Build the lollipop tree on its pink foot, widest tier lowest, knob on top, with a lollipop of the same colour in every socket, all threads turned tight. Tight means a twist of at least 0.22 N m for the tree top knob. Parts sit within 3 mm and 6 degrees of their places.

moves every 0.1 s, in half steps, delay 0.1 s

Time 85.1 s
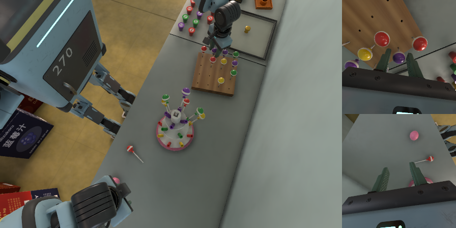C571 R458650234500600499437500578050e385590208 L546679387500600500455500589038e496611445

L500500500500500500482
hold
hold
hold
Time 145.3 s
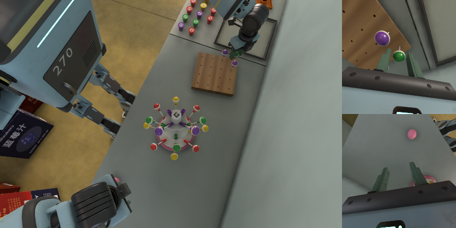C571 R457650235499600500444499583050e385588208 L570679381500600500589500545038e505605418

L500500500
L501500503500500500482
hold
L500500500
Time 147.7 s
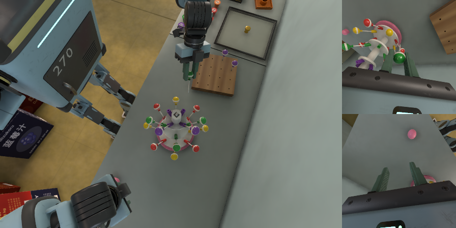C571 R457650235499600500444500583050e385588208 L508647331497587451590524537024e503597435

L442490431484502502500e511504462
L460502445487502501500
L479508470
hold
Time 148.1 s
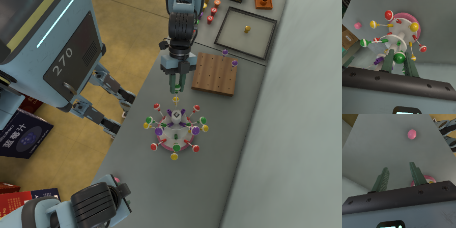C571 R457650235499600500444499583050e385588208 L499646319496582443590528534024e504598428

hold
hold
L502508494
L502516489
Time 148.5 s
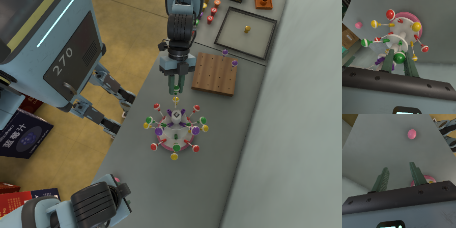C571 R457650235499600500444500583050e385588208 L499647319496582443590528534024e504599427

L502520487
L502520487
L501524484
L499526483
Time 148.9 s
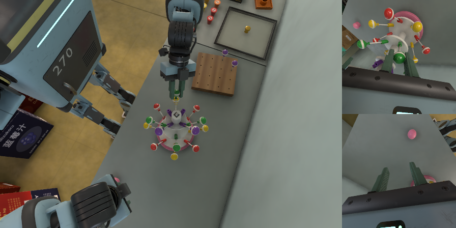C571 R457650235499600500444500583050e385588208 L500651316495582443590528533024e505601424

L500518488
L501508496500500500522
hold
hold
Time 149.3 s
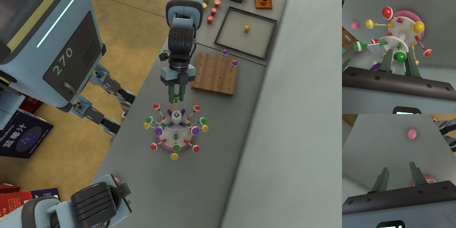C571 R457650235499600500444500583050e385588208 L500654314495582443590528533044e505603422

hold
L499494504
L504472519
L514454538503500499500
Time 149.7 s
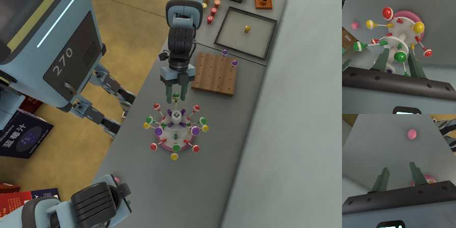C571 R457650235499600500444499583050e385588208 L500650317496582443590528534046e505602424

L540460552508502498500
L566480560517506497500e496468531
L581500563521508497500e497474519
L585512560522508495497e498484511
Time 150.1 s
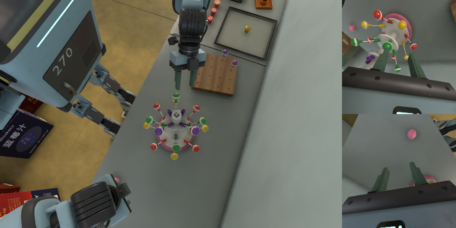C571 R457650235499600500444499583050e385588208 L512646328495588452592523533046e504595431

L586522561522508495500e498492506
L584528562522508495500
L583530559520508494500
L583536559520508494500
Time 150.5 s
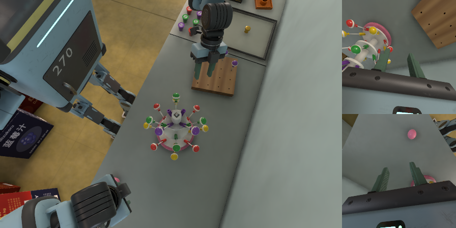C571 R457650235499600500444500583050e385588208 L532652343496595468594514530043e504595431

L581538558522508495500
L580538560522508495497
L579538559520508494500e508502474
L580540560520508494500e506502468
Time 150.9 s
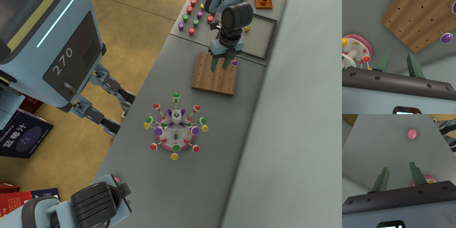C571 R457650235499600500444500583050e385588208 L547660354496598482596509526040e505596427

L581536558520508494500e507506459
L580536557520506494500
L570534550518506495500
L557526540515506495500
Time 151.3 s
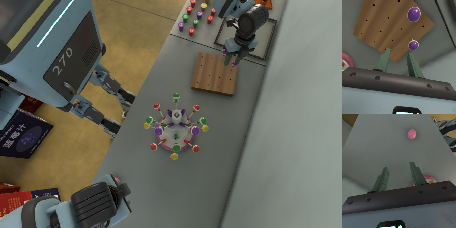C571 R457650235499600500444499583050e385588208 L563667366498600496598503522040e506599418

L533514522509504497500
hold
hold
L500500500
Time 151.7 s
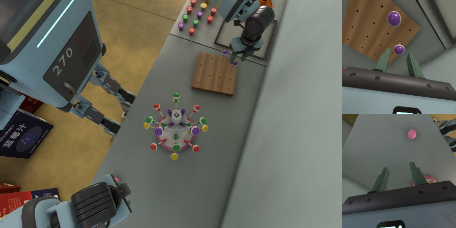C571 R457650235499600500444500583050e385588208 L567669369499600500598501520040e506600414

L502504501
L500522500501498498500
L500542500
L500548500
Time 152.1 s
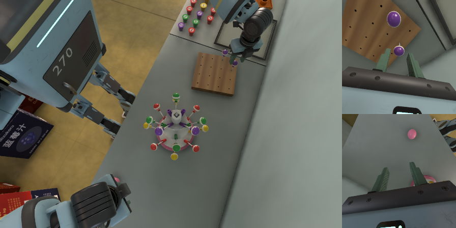C571 R457650235499600500444499583050e385588208 L567675369500600500598500521040e506602413

L500540500
L500522500
hold
L500500500
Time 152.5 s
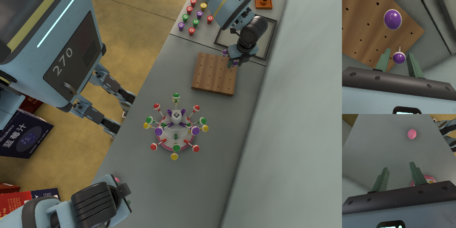C571 R457650235499600500444500583050e385588208 L567679369500600500598500521040e506605412

L500500500500500500480
hold
hold
hold
L500494500
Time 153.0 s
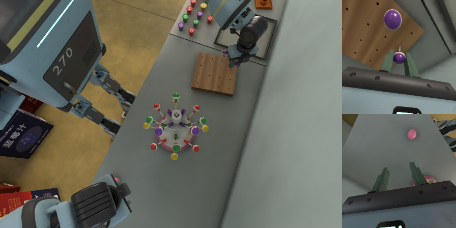C571 R457650235499600500444499583050e385588208 L567679369500600500598500521025e506605412

L497464501
L494432498500500500495e505458525
L480414482495500504500e506450523
L462418463492502509500
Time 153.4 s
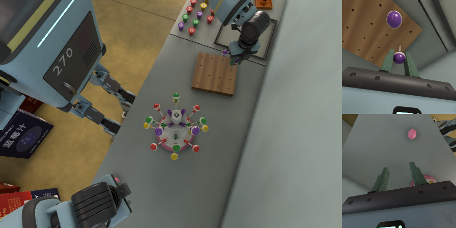C571 R458650235499600500444500583050e385588208 L566669369500600500598500521025e506598416

L447430442488502514500
L437442428485500516500
L432446422483500518500
L431446423482500520500e501484491
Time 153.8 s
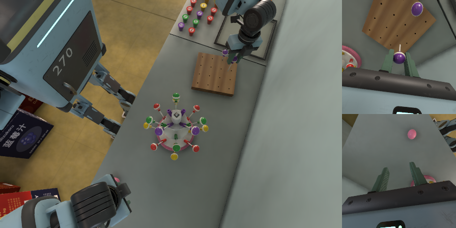C571 R457650235499600500444499583050e385588208 L555655356491599490597511520025e507594417

L431448423482502520500e500484488
L431446423482502517500
L431446423483500518500
L432446425482500520500
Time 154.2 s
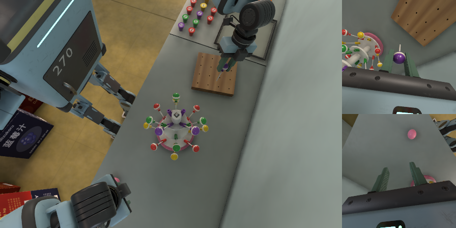C571 R457650235499600500444499583050e385588208 L538642337477594477595528516025e507591414

L432446422482502520500
L432446422482502517500e500492474
L431446423482500517500e500490474
L433448427483500518500e500494471
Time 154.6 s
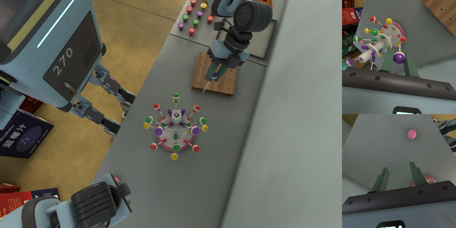C571 R457650235499600500444500583050e385588208 L525632323466588467591540511025e507590408

L440466434486500515500
L456484447489500510500
L475496472
L491500492
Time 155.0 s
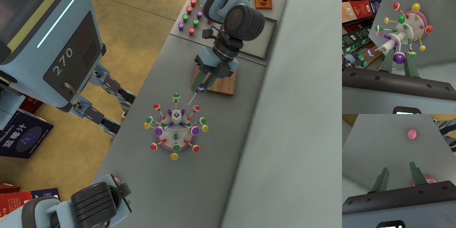C571 R457650235499600500444499583050e385588208 L514626310458581459587549507025e507591403

hold
hold
L500500500
hold
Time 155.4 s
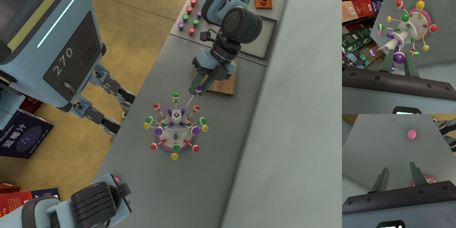C571 R457650235499600500444500583050e385588208 L514626310458581459587549507025e507591403

L498502496501502503500
L496506492
L492514487501502503500
L492518487
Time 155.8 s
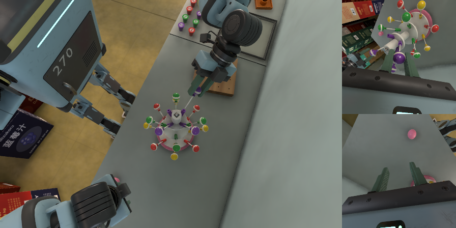C571 R457650235499600500444500583050e385588208 L513627308456580460586550506025e507592401

L489522488
L488524490
L489522491
hold
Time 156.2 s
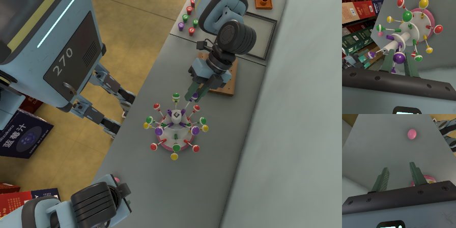C571 R457650235499600500444499583050e385588208 L510632306456580460586550506025e506595400

L498502499500500500522
hold
hold
hold
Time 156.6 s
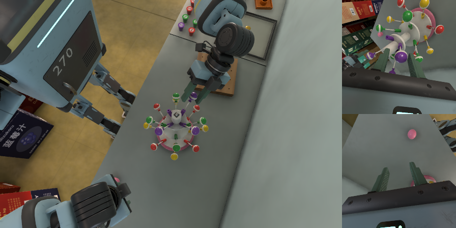C571 R457650235499600500444499583050e385588208 L510632306456580460586550506047e506595400

L511488509
L527466528501500498500
L544468553506500494500e504470531
L552498577512500489500e504476545
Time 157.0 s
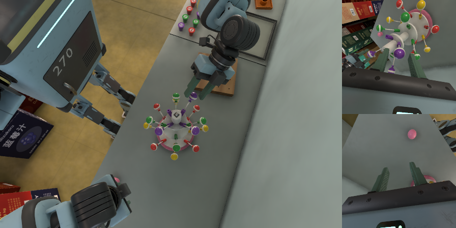C571 R457650235499600500444499583050e385588208 L517627314458583462588548508047e507592403

Re502494501 L557528592515498484500e502490556
L556538594515498484500e499496557
L555540596515500484497
L554546593515500484500
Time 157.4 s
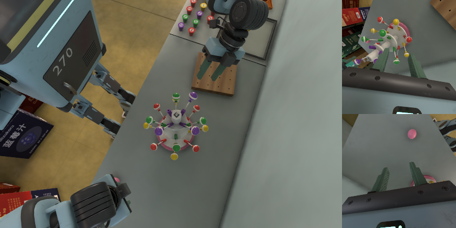C571 R457650235499600500444500583050e385587208 L527634332468590470592537513044e507590415

L553548590517500482500
L553552590517500482500e493502543
L553554590515500484500e494502542
L552552589515500484500
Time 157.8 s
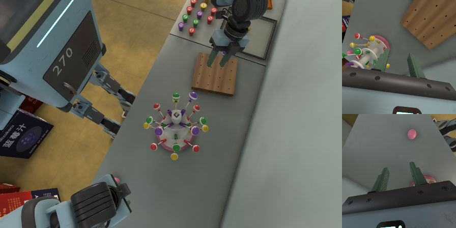C571 R457650235500600500444500583050e385587208 L538645351480596481596524516044e505591425

L551558586515498484497
L551558583514498485500
L549562585514500485500
L549564582514500485500e492512523
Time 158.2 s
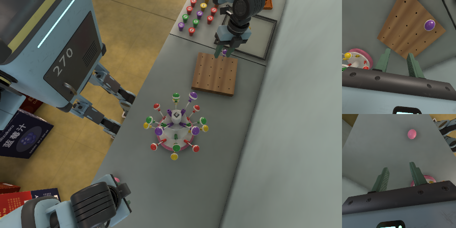C571 R457650235499600500444500583050e385587208 L549658369490599491597511519041e504595432

L546558576513500484500
L540550567512500486500
L527536546508498491500
L513516520505498496497
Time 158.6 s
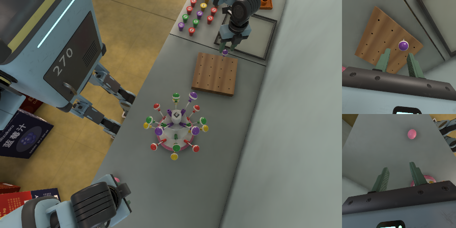C571 R457650235499600500444500583050e385587208 L557668383499600500598501520041e502598435

L503502502501500498500
hold
hold
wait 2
L499522502
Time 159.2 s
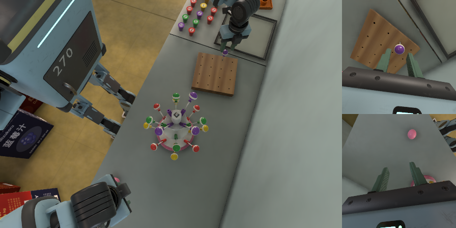C571 R457650235499600500444500583050e385587208 L558669384500600500598500520038e502598435

L501544503
L501552503
L500542500
L500524500
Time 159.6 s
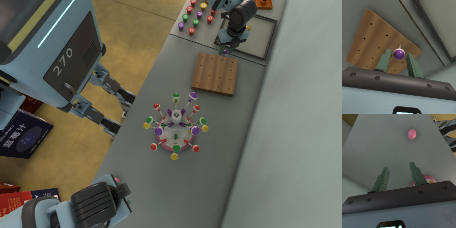C571 R457650235499600500444499583050e385587208 L558677384499600500598501520038e502603433

L500508500
hold
L500500500500500500482
hold
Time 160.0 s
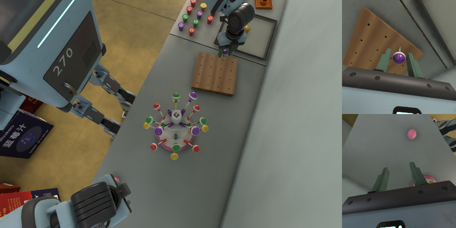C571 R457650235499600500444500583050e385587208 L558679384500600500598500520038e502603433

hold
hold
L500494500
L498468499500500500495
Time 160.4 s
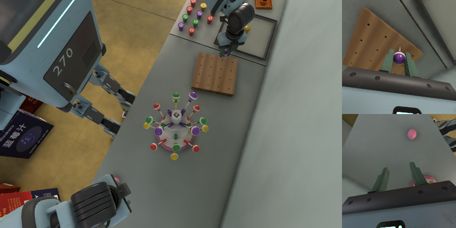C571 R457650235499600500444500583050e385587208 L558679384500600500598500520025e502603433

L495436497498500499500e499464516
L484420485497500498500
L470422466495500497500
L454440443493500493500
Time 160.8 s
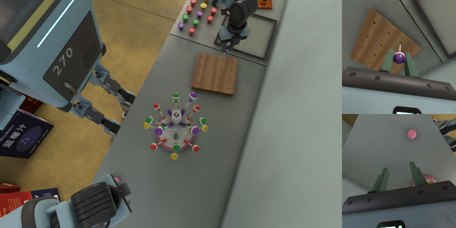C571 R457650235500600500444500583050e385587208 L555666382501600498598499520025e502596437

L445454428489502491500
L440462424488502492500
L440462424488500492500e502482497
L438462423488500490500e504480491
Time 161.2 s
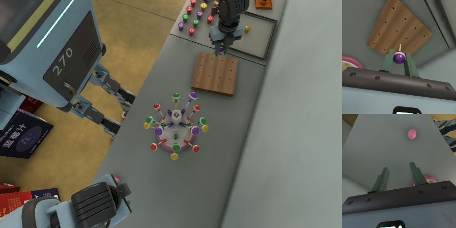C571 R457650235499600500444499583050e385587208 L542655365509599490598493520025e501592438

L437462425488500490500e504484486
L436462427487502491500e508488481
L433464427488502492500e509488475
L432464429489500491500
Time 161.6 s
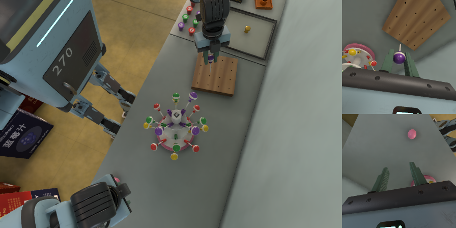C571 R457650235499600500444499583050e385588208 L530648351515597482597488520025e503590434

L432458429488500490500
L428462434488502490500
L427462436488502490500
L426462437488500492500e508480451
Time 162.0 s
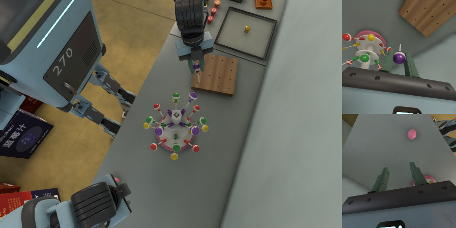C571 R457650235499600500444499583050e385587208 L515639336523594474596482521025e505587426

L426462437488500492500e508476443
L425462439488502490500e506476439
L421464441489502491500
L423460442489500491500
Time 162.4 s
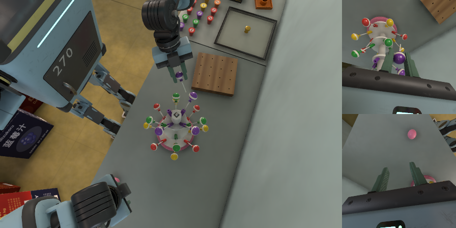C571 R457650235499600500444499583050e385587208 L499632323530589466595477522025e507582413

L426464442489500491500
L443478448491502492500
L464494457492502495500
L483502475
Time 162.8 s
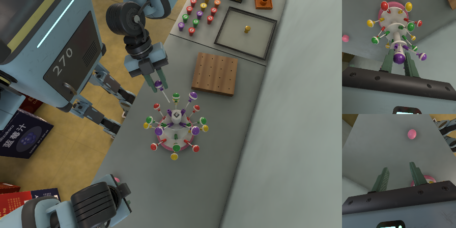C571 R457650235499600500444499583050e385587208 L485625310536584459593472524025e506579398

L496502492498500499500
hold
hold
R487524506500498500500 L505506496
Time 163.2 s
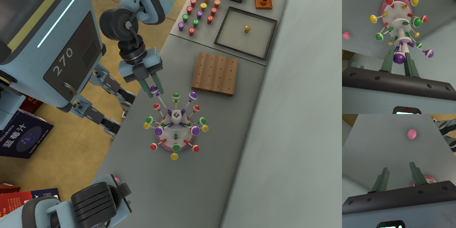C571 R457650235499600500444500583050e385587208 L484626309536583458593472524025e506579397

R472548510500496500500 L510512492499498497500
R462568514500494500500 L511518490
R459574516500492500503 L511520490
R456578516500492500500 L512524489
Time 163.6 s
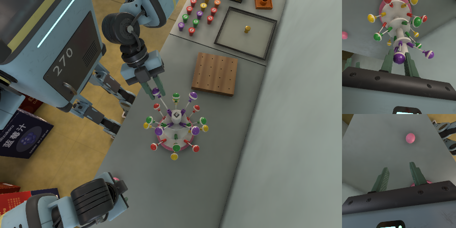C571 R450663238499600500441500581053e381592208 L486629307537583459592471525025e506581396

R457578518498490499500 L513524487e499508494
R457576518498490499500 L508516491
R457574518500492500500 L504506498500500500522
R461566515500494500500
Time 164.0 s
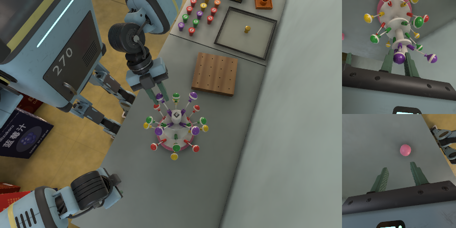C571 R442677241500600499436500577053e377597208 L488632305537583459592471525026e506583395

R472550510500494500500
R484528506
hold
hold
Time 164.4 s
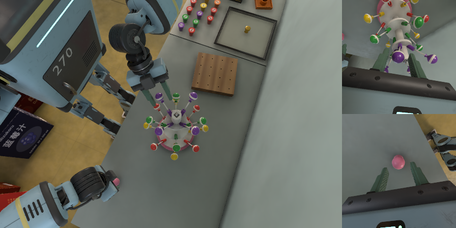C571 R437686243500600499434500575053e376599208 L488633305537583459592471525047e506583395

L496494502
L486472517
L477454535502500501500
L488476566510500507500
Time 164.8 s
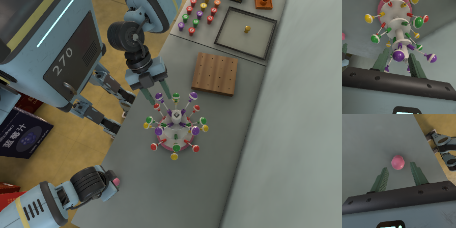C571 R437686243500600499434500575053e376599208 L486627309537583459592471525047e506580398

L506514593517500514500
L529536602520500518500
L543538598521500519500e501516601
Re503494499 L550538595521500519500e494512594
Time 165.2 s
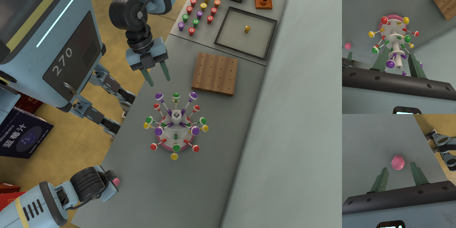C571 R437686243500600499434500575053e376599208 L490632329527592470595479521047e506582416

L552538592521500519500e488514588
L554538588521500519500
L556538589523500520503
L558538591521500519500
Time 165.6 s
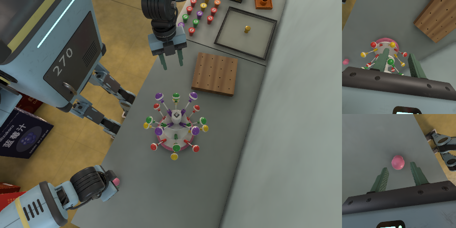C571 R437686243500600499434500575053e376598208 L500639346515597483598488519047e503586434

L557536588522500517500
L549532578519500515500
L539524561516500513500e489502524
L524514537
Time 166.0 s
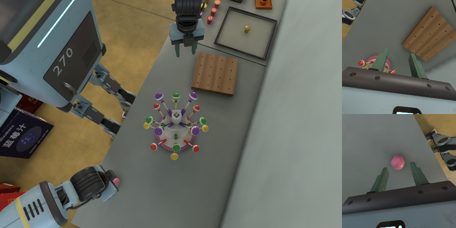C571 R437686243500600499434500575053e376598208 L512647366501600499598499518050e500588443

hold
hold
hold
hold
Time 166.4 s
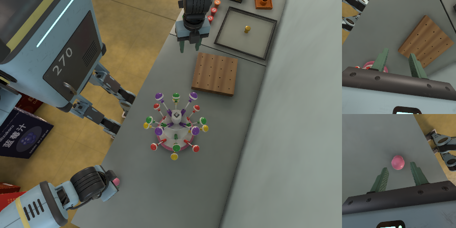C571 R437686243500600499434500575053e376598208 L513648367500600500598500518050e499588443

L500500500502500501500
R501514498
R503538495501500498500
R503552495
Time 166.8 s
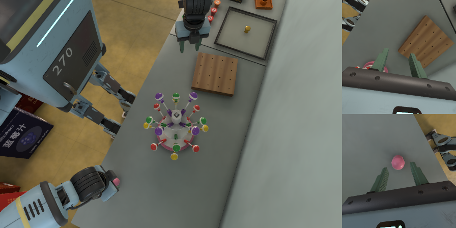C571 R437690243500600500434500575053e377599208 L513648367500600501598500518050e499588443

R502548497
R500534500
hold
hold
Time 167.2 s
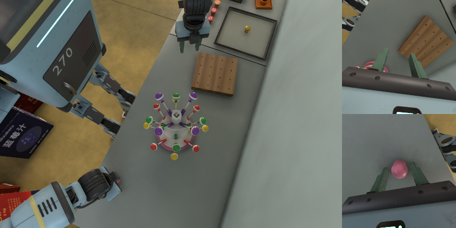C571 R437697242500600500434500575053e380602209 L513648367500600501598500518050e499588443

R498500499
R498500499500500500473
hold
hold
